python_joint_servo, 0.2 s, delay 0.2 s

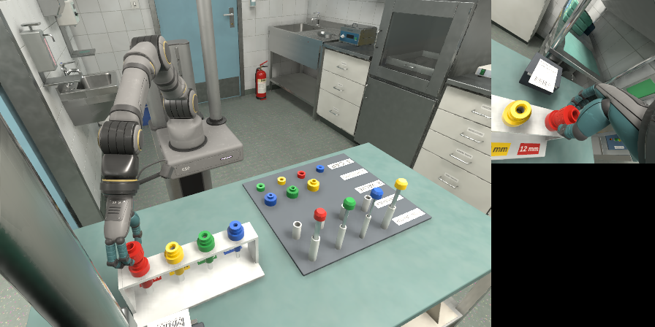R joints 29 32 8 79 -13 33 15, 588 -226 170, 0 1 -100, 87 -49 -1, 31, tips 13 16 104, 18 59 105, 3 60 105. Torso joints 573. Base. Camera 972 -144 595, -75 32 -58, 41 91 -3
arm.servo_j([0.505, 0.559, 0.135, 1.384, -0.234, 0.574, 0.261])
arm.gripper.move(0.031)
arm.move_thumb(0.013, 0.016, 0.104)
arm.move_index(0.018, 0.059, 0.105)
arm.move_middle(0.003, 0.060, 0.105)
torso.move(0.573)
base.move(0.000, 0.000, 0.000)

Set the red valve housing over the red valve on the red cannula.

arm.servo_j([0.499, 0.557, 0.129, 1.392, -0.239, 0.565, 0.269])
arm.gripper.move(0.017)
arm.move_thumb(0.014, 0.029, 0.101)
arm.move_index(0.018, 0.050, 0.103)
arm.move_middle(0.004, 0.055, 0.104)
